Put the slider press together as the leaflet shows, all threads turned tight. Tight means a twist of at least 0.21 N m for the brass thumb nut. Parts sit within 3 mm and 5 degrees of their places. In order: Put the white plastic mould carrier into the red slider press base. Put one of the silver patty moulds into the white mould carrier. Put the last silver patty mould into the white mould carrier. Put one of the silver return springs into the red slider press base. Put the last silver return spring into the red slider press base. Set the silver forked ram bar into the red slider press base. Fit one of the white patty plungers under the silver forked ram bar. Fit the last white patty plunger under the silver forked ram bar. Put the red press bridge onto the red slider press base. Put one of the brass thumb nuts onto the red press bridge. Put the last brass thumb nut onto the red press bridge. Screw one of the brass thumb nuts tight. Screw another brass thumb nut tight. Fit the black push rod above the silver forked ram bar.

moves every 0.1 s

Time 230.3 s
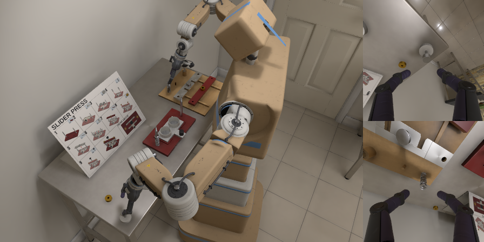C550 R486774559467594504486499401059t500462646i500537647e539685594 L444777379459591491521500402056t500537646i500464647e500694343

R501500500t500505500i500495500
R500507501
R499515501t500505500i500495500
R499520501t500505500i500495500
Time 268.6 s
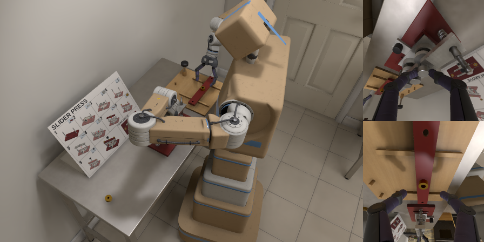C550 R532782560478591464585500447070t500456646i500543647e591697610 L482773479490591541402499479020t500518645i500482646e469693403

L497500501
L498501500
hold
hold
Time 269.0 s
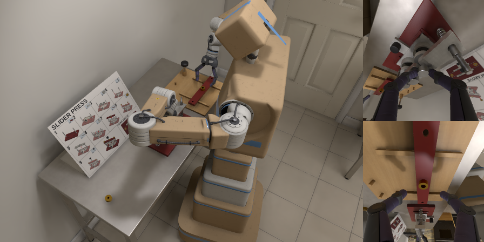C550 R532782560478591464585500447070t500456646i500543647e591697610 L481774480490591541402499479020t500518645i500482646e469693403

R500506498t500504500i500496500 L500500499t500486494i500521491
R499514497t500505500i500495500 L500501499t500494498i500509497
R499517497t500505500i500495500 Lt500501500i500499500
R499516497t500505500i500495500e492507500 L501498498t500502500i500497500
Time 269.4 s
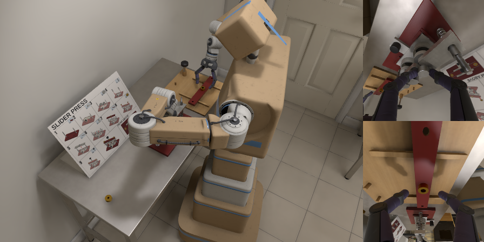C550 R531787559478591464585499447062t500461646i500539647e587697610 L481774480490591541402499479022t500520646i500482646e469694403

R499515496t500505500i500495500e493509500 L502490497t500504500i500495501
R500513496t500505500i500495500e493508500 L501480495500499500500t500514500i500485500
R500510497500500501500t500505500i500495500e492503500 L497473489498494499500t500517500i500482500
R500509497t500505500i500495500e492502500 L491470482497488499500i500487500
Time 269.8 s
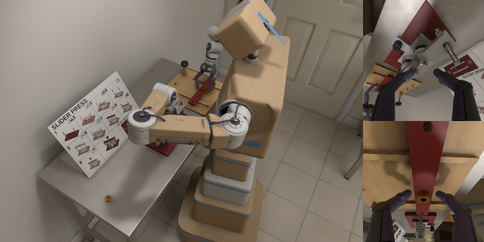C550 R531793558478591464585499447052t500466646i500534647e584700610 L481769479490591541403499477041t500529646i500472647e469688402

R500504498t500505500i500495500e495501500 L483474473496484499500
Rt500505500i500495500e499501500 L476479463496482499500
Rt500505500i500495500 L472487456497482500500
Rt500505500i500495500 L471496453497483500500
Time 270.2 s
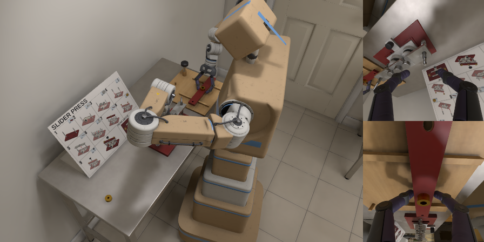C550 R531795558478591464585500447039t500473646i500528647e584701610 L471759463481593532412499452059t500538646i500463647e471680391

Rt500499500i500495500 L471503453497485499500e508502464
Rt500505498i500492498 L472508454497486498500e509505465
R501499499t500516495i500478493 L472512454497487497500e510508466
Rt500526490i500467485 L473515454497487497500
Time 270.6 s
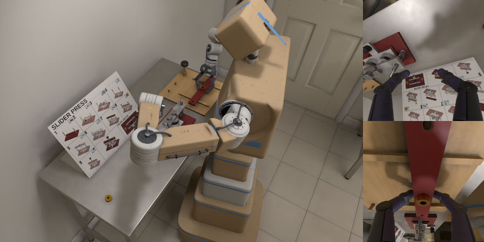C550 R531795558478591464585500447035t500474646i500525647e584701610 L458762444478595524424499435059t500538646i500463647e475682376

Rt500527489i500464483 L473516455497488497500
Rt500527489i500463482 L472518456497488496500
L472519458497489495500
L472520458497489494500
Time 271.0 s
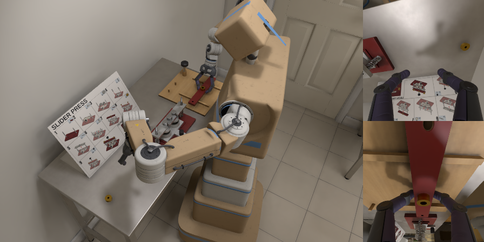C550 R530795558478591464585500447034t500475646i500525646e584701610 L445770425481597517437501423059t500538646i500463647e479688366

L471521458496488494500
L470521459496488493500
L469520461495488493500
L468521463495487493500
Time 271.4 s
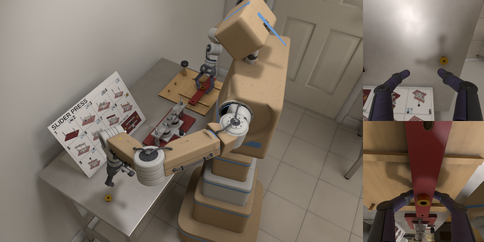C550 R530795558478591464585500447033t500475646i500525646e584701610 L432780407491599508452503413059t500538646i500463647e477692369

L472521470495486493500
L477520477494487493500
L486517487495491496500
L495513497498495500500
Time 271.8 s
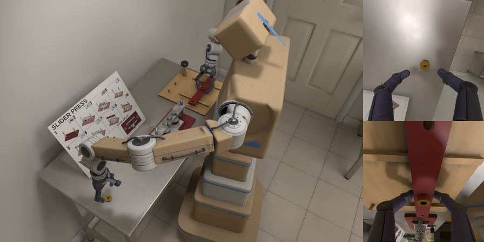C550 R530795558478591464585500447033t500475646i500525646e584701610 L422789396501600501468501405059t500538646i500463647e471698384

L500508500499498501500
hold
hold
hold
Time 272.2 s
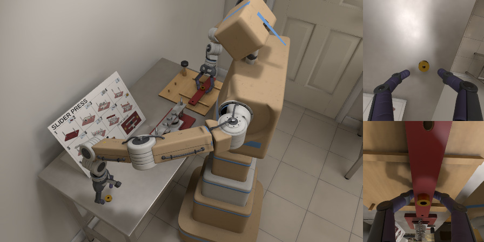C550 R530795558478591464585500447033t500475646i500525646e584701610 L422791397500600500469500405059t500538646i500463647e471700385

hold
hold
L503498501
hold
L502498500
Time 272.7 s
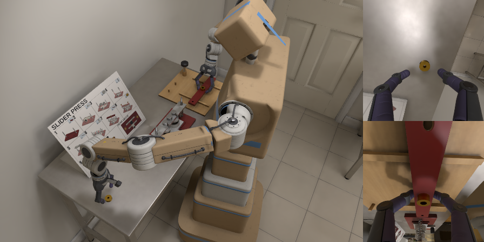C550 R530795558478591464585500447033t500475646i500525646e584701610 L422791397500600500469500405059t500538646i500463647e471700385

hold
hold
R500489500
R496478500
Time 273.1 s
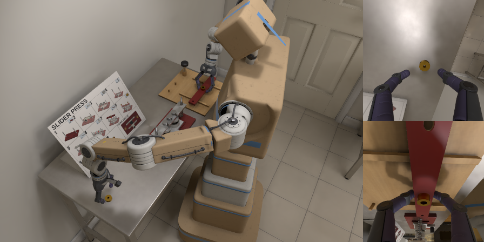C550 R531793558478591464585500447033t500475646i500525646e584701610 L422791397500600500469500405059t500538646i500463647e471700385

R481469501499501502500
R468463501498501502500
R460463496498501503500
R460466488498502503500
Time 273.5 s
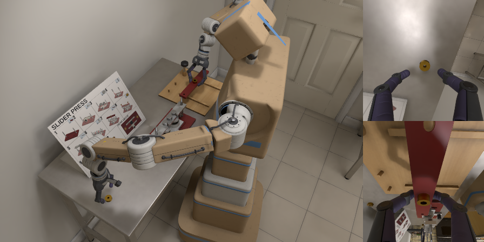C550 R517780557475589462584501446033t500475646i500525646e580697610 L422791397500600500469500405059t500538646i500463647e471700385

R463468480497502503500e465487496 Le500501503
R467468473e463485494
R471468466498501502500e461485490
R475471462499501502500e459486487 Le499499504
